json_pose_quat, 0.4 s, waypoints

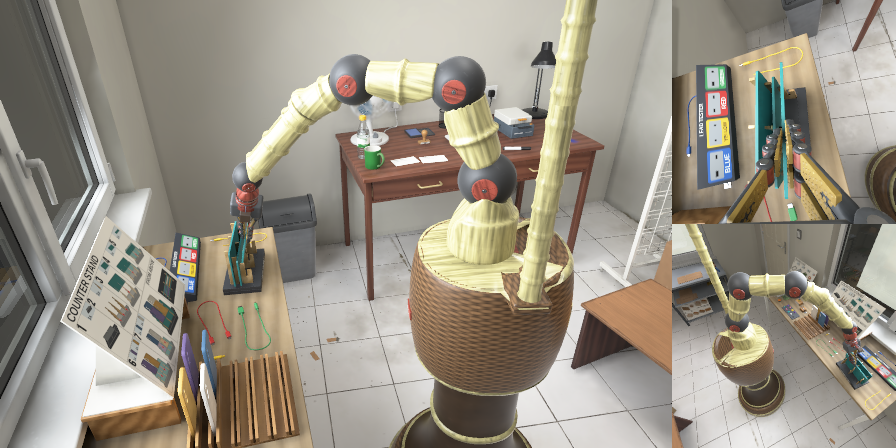R 690 -302 78, 23 -39 -89, -97 -9 -21, 4. Base. Camera 325 1002 871, 5 -86 -51, -100 -3 -6
{"arm": {"position": [0.690, -0.302, 0.078], "rotation": [0.065, 0.704, -0.672, 0.222], "gripper": 0.004}, "base": [0.000, 0.000, 0.000]}

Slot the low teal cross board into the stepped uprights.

{"arm": {"position": [0.690, -0.301, 0.074], "rotation": [0.066, 0.705, -0.671, 0.220], "gripper": 0.000}, "base": [0.000, 0.001, 0.000]}
